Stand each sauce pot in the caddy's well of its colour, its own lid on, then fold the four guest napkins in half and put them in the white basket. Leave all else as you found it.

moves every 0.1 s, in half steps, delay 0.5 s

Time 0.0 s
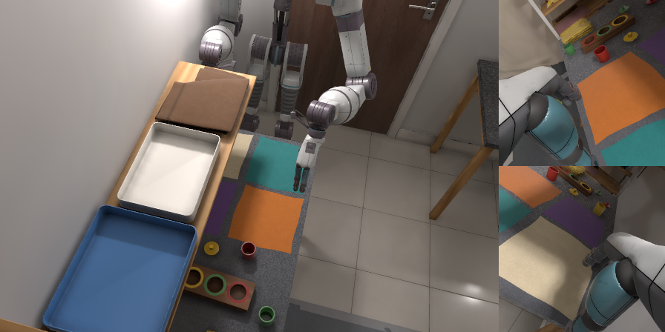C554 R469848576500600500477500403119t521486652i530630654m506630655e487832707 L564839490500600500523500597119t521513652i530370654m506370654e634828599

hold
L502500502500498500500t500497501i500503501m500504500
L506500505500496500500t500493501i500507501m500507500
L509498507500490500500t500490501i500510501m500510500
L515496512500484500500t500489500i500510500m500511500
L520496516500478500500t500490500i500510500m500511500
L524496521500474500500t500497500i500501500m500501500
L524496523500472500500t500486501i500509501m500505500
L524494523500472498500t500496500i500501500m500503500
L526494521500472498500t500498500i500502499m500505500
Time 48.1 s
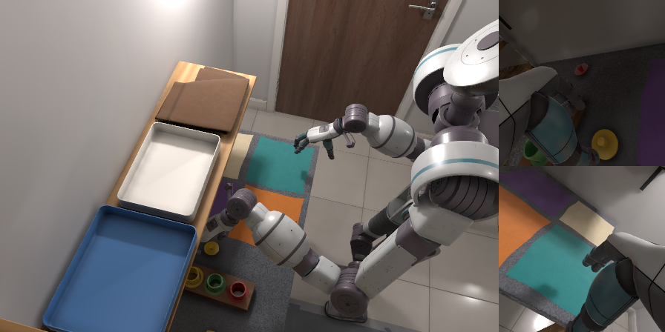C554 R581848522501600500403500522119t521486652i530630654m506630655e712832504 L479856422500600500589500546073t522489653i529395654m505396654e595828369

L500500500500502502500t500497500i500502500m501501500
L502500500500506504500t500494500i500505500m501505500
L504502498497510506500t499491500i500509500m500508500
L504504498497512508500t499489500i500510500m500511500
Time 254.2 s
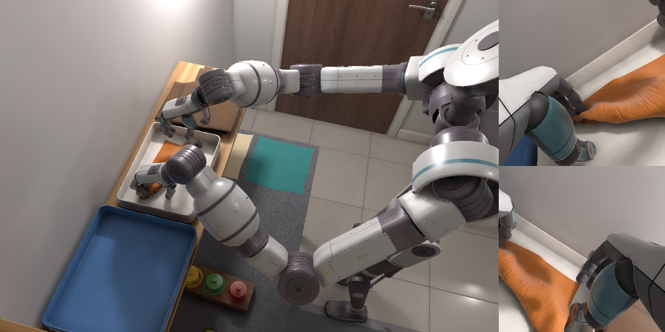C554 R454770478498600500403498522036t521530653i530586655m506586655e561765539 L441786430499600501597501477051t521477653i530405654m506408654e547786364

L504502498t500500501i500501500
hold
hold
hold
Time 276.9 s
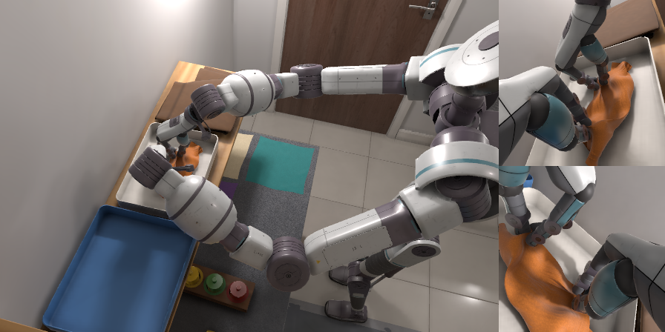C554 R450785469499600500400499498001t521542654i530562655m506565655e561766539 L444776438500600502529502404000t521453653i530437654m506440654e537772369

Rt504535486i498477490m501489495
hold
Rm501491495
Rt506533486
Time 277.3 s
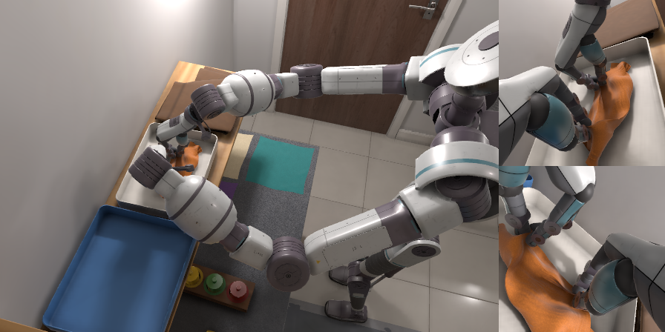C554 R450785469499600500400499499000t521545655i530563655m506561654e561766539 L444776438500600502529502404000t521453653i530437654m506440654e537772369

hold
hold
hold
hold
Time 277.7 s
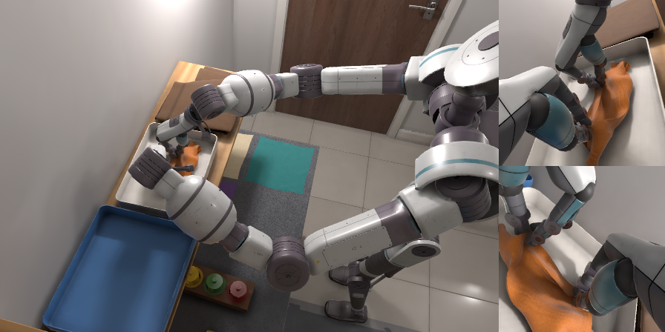C554 R450785469499600500400499499000t519547654i530560654m506559654e562767539 L444776438500600502529502404000t521453653i530437654m506440654e537772369

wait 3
R500502500
R500500500 L498500500500498500500
R500494500 L498498498
R502486500 L498496498500496500500
R502480500500500502500 L500494498500496500500
R502478500 L500496498500496500500
R502478502 L500496496500496500500
R502480502 L500496496500494500500
R502480502500502502500 L498496498
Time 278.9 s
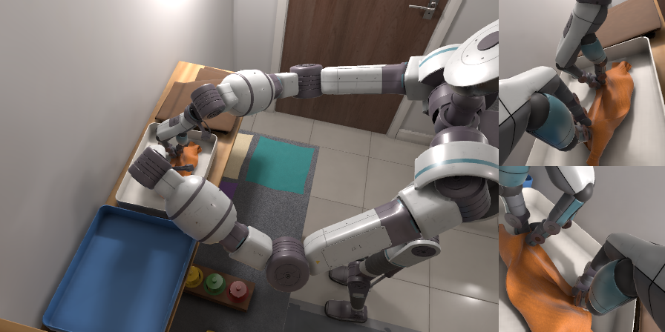C554 R449784469499600500400499499000t520548653i530560654m506559654e561766539 L444776438500600502530502405000t521453653i530437654m506440654e537772369

R502478502502504502500 L498496498500496500500
R502480502 L500496498498496500500
R502484502500504500500 L500496498498496500500
R502490502
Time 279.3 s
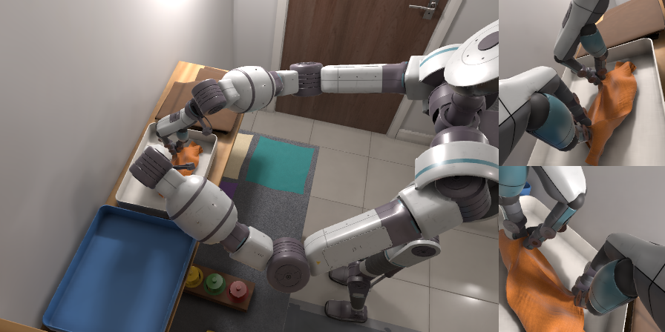C554 R450779470498600500400498499000t520548653i530560654m506559654e561765540 L444775437499600502533502406000t521453653i530437654m506440654e537772368

R502494500 L500500500500498500500
hold
R500500500 L500500500
hold
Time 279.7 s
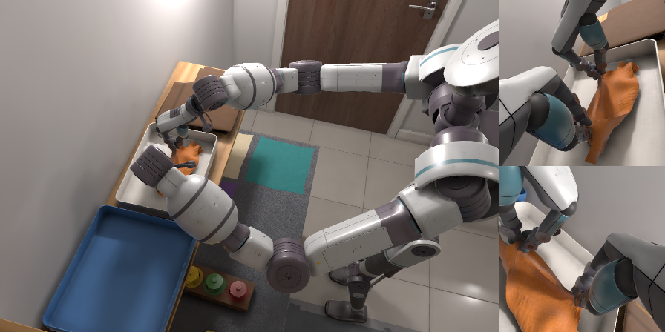C554 R450775470497600501400497500000t520548653i530560654m506559654e560763540 L444774437499600501536502407000t521453653i530437654m506440654e537772367

hold
R502498500500502502500 L502496500502500502500
R506492501 L504490500
R510480503502502504500 L506480499500498504500
R514470503501502506500 L510470499499498508500
R518464504501504506500 L514462500501498510500
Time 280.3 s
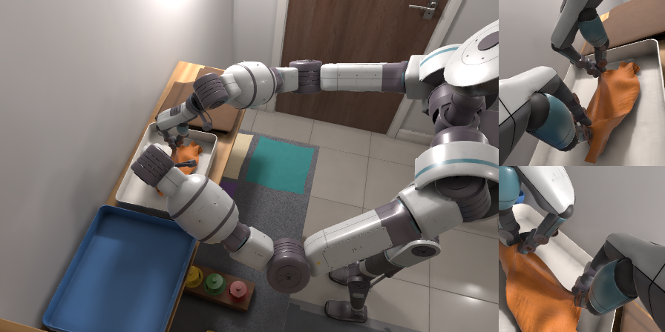C554 R451774470497600500400497502000t520548653i530560654m506559654e560762540 L444773437499600501537501407000t521453653i530437654m506440654e537771367

R520460504503504506500 L514458502503498510500
R517456506503502508500e500484518 L510454501503496510500
R512456505503502510500e500482518 L508454501503496510500
R507456507503502508500 L506456503503496510500
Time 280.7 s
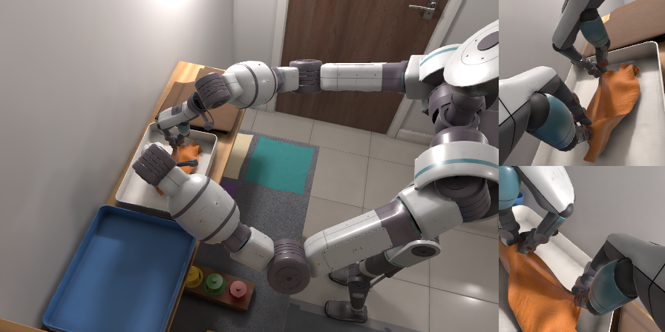C554 R451772471495600501400495503000t520548653i530560654m506559653e560762541 L444771437497600502538503407000t521453653i530437654m506440654e538772366

R505456507503500508500 L504454504503496510500
R503456506503500510500 L502452502503496510500
R503458506503500510500 L502454502503496510500
R503456506501500510500 L504454502503496510500
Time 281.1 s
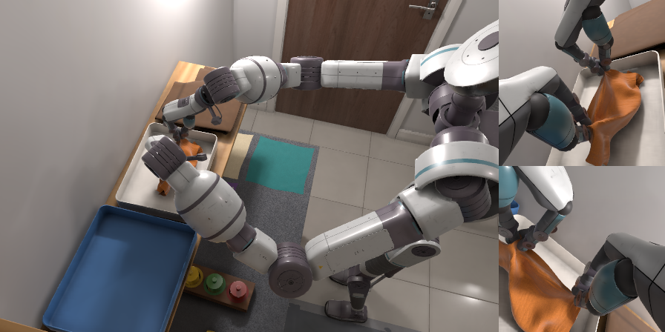C554 R455763471489599502401489505000t520548653i530560654m506559653e561760544 L446762437489599503539507408000t521453653i530437655m506440654e538771364

R503456506501500510500 L504454502503496510500
R504458504503500510500 L502452502503496510500
R502458504503500510500 L500452502503498510500
R498458504503500510500e499480508 L496454502503500510500
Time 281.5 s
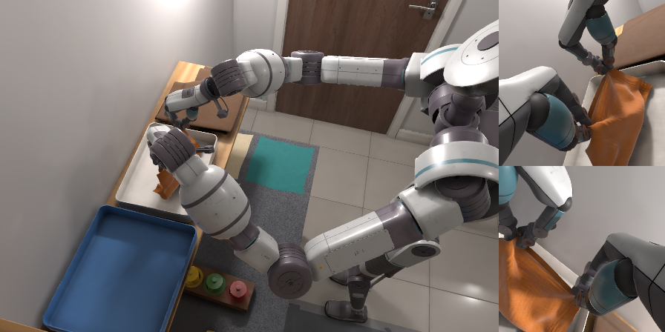C554 R456753473482598505402481505000t520548653i530560654m506559653e560756546 L447752438482598504541512410000t521453653i530437655m506440654e538769363

R491458505503500510500e497478508 L492456503503500510500
R487460505503500512500e497480506 L487456505503500510500
R483464506503500510500 L485460504503500510500
R483466506503500510500 L483462504503500510500m501509495
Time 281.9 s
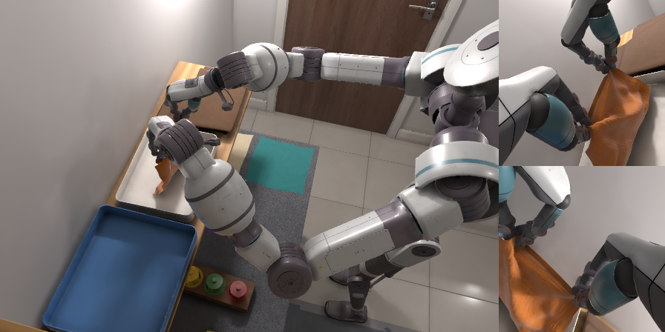C554 R456744474474596506404474505000t520548654i530560654m506559653e560754548 L447742438474596506543517411000t521453653i530437655m506440654e537767362

R485470504501500508500 L483468504503500508500
R490482503501500506500 L488480503501500506500
R492486503 L492488501
L496494500500500502500
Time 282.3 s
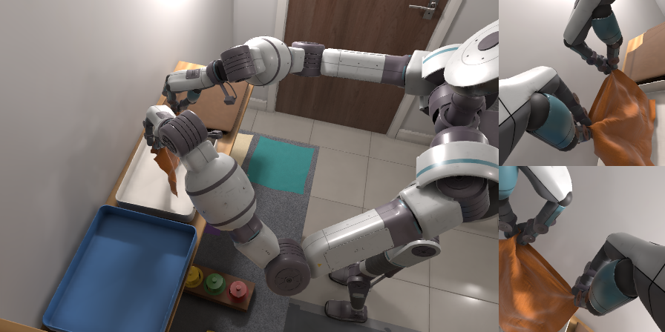C554 R455735475466594508406466504000t520548654i530560654m506558653e560749549 L445732439467594508542522412000t521453653i530437655m506440654e535763363

hold
hold
hold
hold
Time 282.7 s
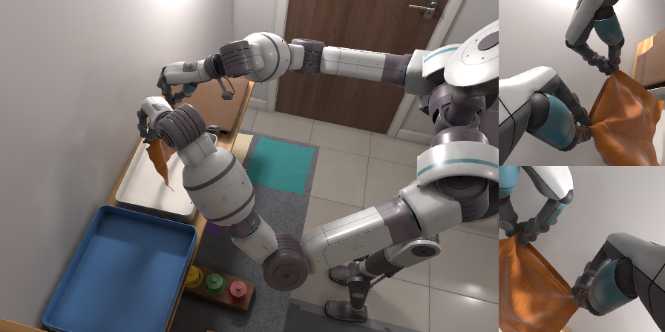C554 R451728476461592509408460504000t520548654i530560654m506558653e559747549 L442725440461592509540526412000t521453653i530437655m506440654e533760365

L500500500
hold
hold
hold
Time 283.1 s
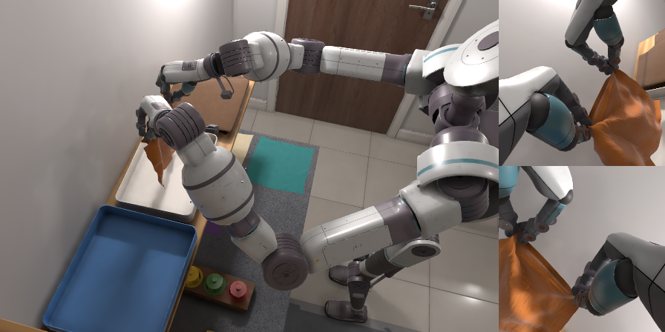C554 R451728476460591509408460504000t520548654i530560654m506558653e559746549 L441724440461591509540526412000t521453653i530437655m506440654e533760365

hold
hold
hold
hold
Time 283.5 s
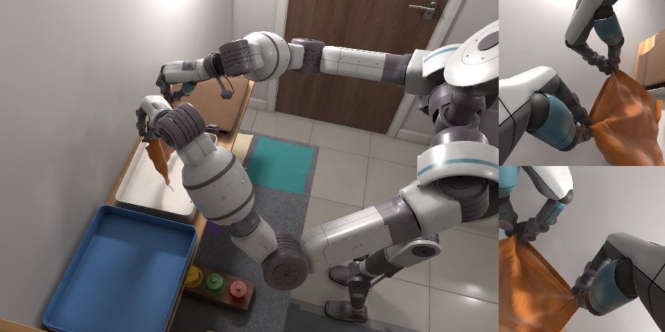C554 R451728476460591509408460504000t520548654i530560654m506558653e559746549 L442724440460591509540526412000t521453653i530437655m506440654e533760365

hold
hold
hold
hold
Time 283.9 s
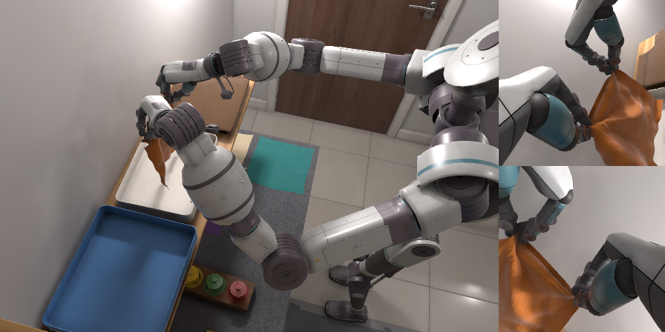C554 R451728476460591509408460504000t520548654i530560654m506558653e559746549 L442724440460591509540526412000t521453653i530437655m506440654e533760365

hold
hold
hold
hold
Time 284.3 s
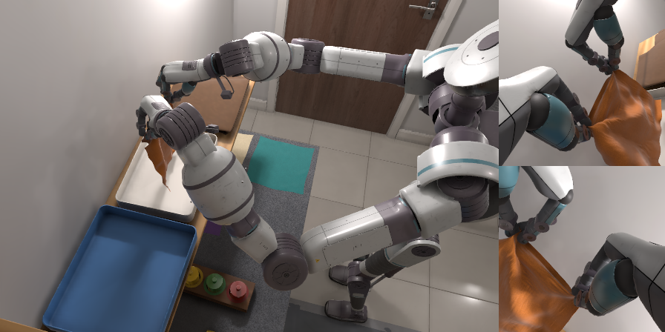C554 R451728476460591509408460504000t520548654i530560654m506558653e559746549 L442724440460591509540526412000t521453653i530437655m506440654e533760365

hold
hold
hold
hold
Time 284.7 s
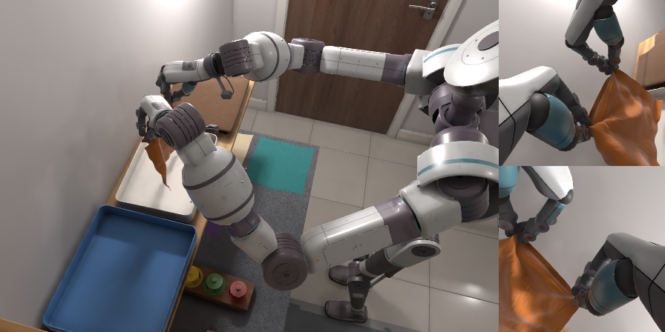C554 R451728476460591509408460504000t520548654i530560654m506558653e559746549 L442724440460591509540526412000t521453653i530437655m506440654e533760365

hold
hold
hold
R508496499500500502500 L510496499500500502500
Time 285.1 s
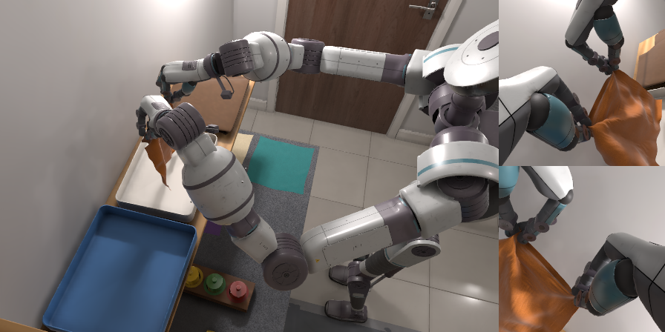C554 R451728476460591509408460504000t520548654i530560654m506558653e559746549 L442724440460591509540526412000t521453653i530437655m506440654e533760365

R520492498502500504500 L521494496
R541486494502500504500 L539488492502500504500
R559482492501500506500 L557484490501500506500
R576482490501500506500e513506526 L574482488501500508500
R583484491503500506500e513504526 L584484489501500506500
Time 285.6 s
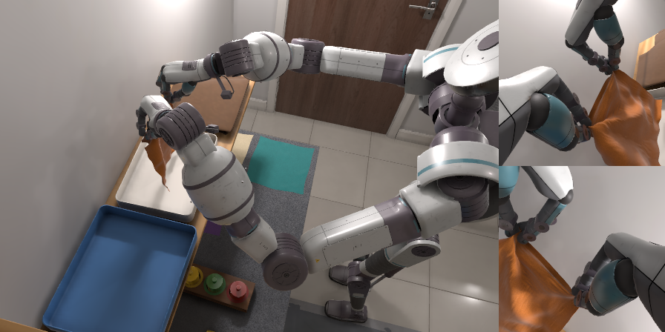C554 R451728476460591509408460504000t520548654i530560654m506558653e559746549 L442724440460591509540526412000t521453653i530437655m506440654e533760365

R587490491e514506524 L587492491502500504500
R587496493e514508520 L587498493
R587504495e512510517 L587504493500500498500
R587508497e512510517 L587506493
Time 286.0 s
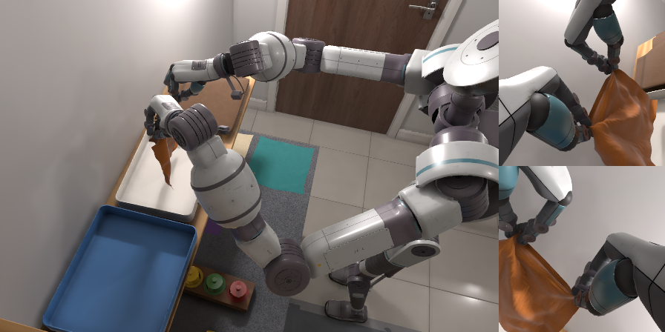C554 R458725475457590510410456503000t520548654i530560654m506558653e560747551 L449722439457590510539528412000t521453653i530437655m506440654e535762361

R587514497500500496500e510512515 L587512497498500496500
R587514499499500494500e511512513 L587514499499500494500
R584522505499500492500e513516513 L584522503499500492500
R578532508499500490500e517520514 L578532506497502490500
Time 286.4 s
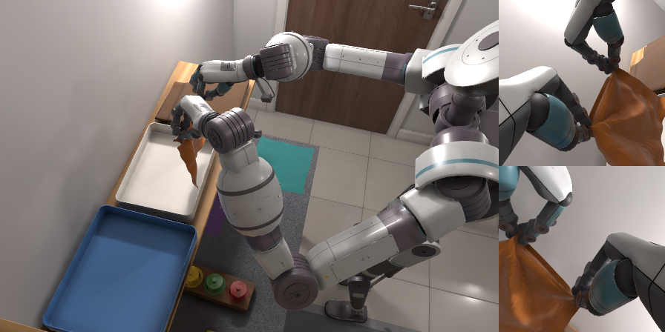C554 R477722474453588511412453503000t520548654i530560654m506558653e563749557 L467720438453588511538531413000t521453653i530437655m506440654e540767354

R565550511500498486500e520530516 L565550511495502487500
R551564514500498484500e526538519 L553564514496502485500
R541576514498496480500e530546519 L541576512496504481500
R535576514498496480500e534538524 L535576512494504481500
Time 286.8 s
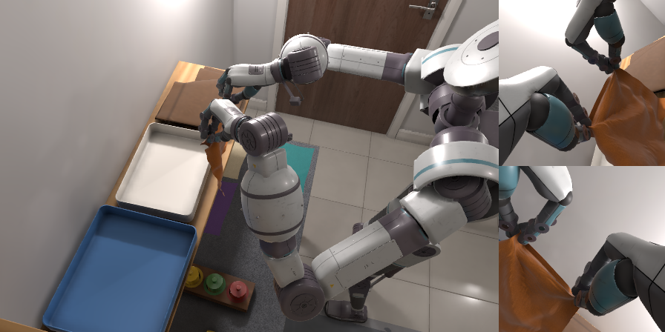C554 R495725473454588510411454503000t520548654i530560654m506558653e566752560 L486722437455589510538530413000t521453653i530437655m506440654e544771349

R533578512498496482500e538512542 L533578512494502481500
R535580512498496482500e539510544 L535580510494504481500
R535578512498494482500e541526533 L535580510494504483500
R533580510498494482500e542542523 L533580510496504483500
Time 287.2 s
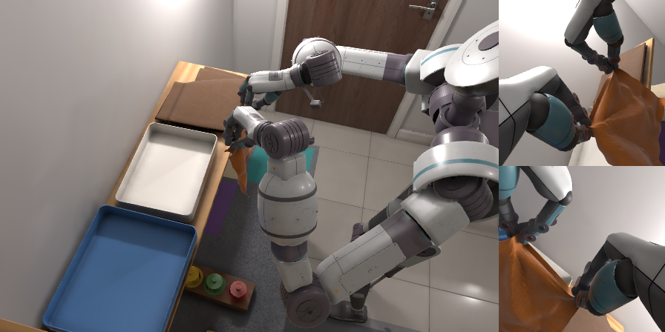C554 R510735475462592509408461502000t520548653i530560654m506558653e571759564 L501732439462592509540525412000t521453653i530437655m506440654e549777347

R529580509498494484500e544542521 L529582507496504483500
R527584509498494482500e546542521 L527584507496504483500
R525584509496494481500e546540521 L527584507496504483500
R527584509496494483500 L527582507496502483500
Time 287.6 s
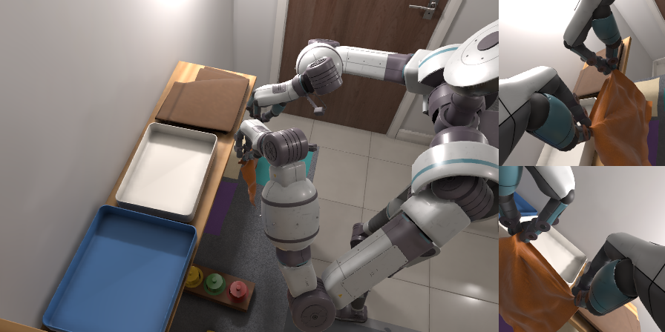C554 R518751478473596506404473500000t519548653i530560654m506559653e579764572 L509749441474596506540517410000t521453653i530437655m506440654e555785346

R529584507496494483500 L530582505494502483500
R532580505498496484500 L532580503494502483500
R538578504496498481500 L536578502496502483500e543532495
R544576501496498481500 L542576501496502481500
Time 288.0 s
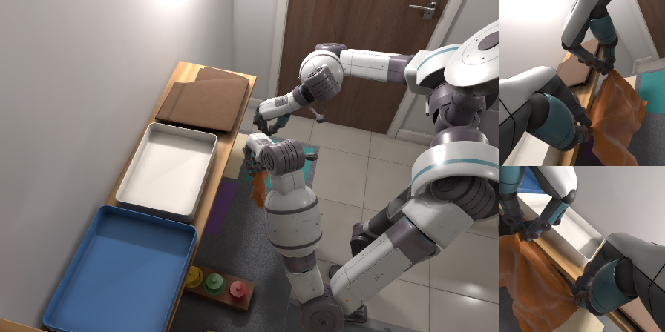C554 R525769479486599504401486496000t519548653i530560654m506559653e588773576 L516766443486599504539509408000t521453653i530437655m506440654e563793344

R550568499496500481500 L551570497496502481500
R557564496496500481500 L557564494496500481500
R561560495496500481500 L563560491496500481500
R565558493496500481500e537520510 L565558491496500483500
